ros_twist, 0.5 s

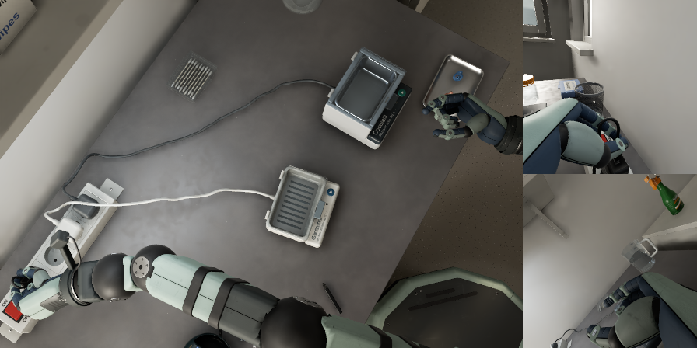R 488 153 193, -6 100 7, 98 7 -16, 18, tips 13 18 104, 13 61 105, 5 36 62, -8 34 55. L 400 864 115, 59 55 -60, 67 -74 -3, 0, tips 17 -33 103, 15 -45 104, 5 -38 53, -8 -35 47. Camera 258 506 1037, 24 -7 -97, -23 -97 1

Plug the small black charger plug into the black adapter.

right_twist: {linear: {x: 0.000, y: -0.002, z: 0.000}, angular: {x: 0.00, y: 0.00, z: 0.00}}
right_gripper: {position: 0.018}
right_thumb: {thumb_x: 0.000, thumb_y: 0.000, thumb_z: 0.000}
right_index: {index_x: 0.000, index_y: 0.000, index_z: 0.000}
right_middle: {middle_x: 0.000, middle_y: 0.000, middle_z: 0.000}
right_ring: {ring_x: 0.000, ring_y: 0.000, ring_z: 0.000}
left_twist: {linear: {x: 0.001, y: 0.000, z: -0.016}, angular: {x: 0.00, y: 0.00, z: 0.00}}
left_gripper: {position: 0.000}
left_thumb: {thumb_x: 0.000, thumb_y: 0.000, thumb_z: 0.000}
left_index: {index_x: 0.000, index_y: 0.000, index_z: 0.000}
left_middle: {middle_x: 0.000, middle_y: 0.000, middle_z: 0.000}
left_ring: {ring_x: 0.000, ring_y: 0.000, ring_z: 0.000}
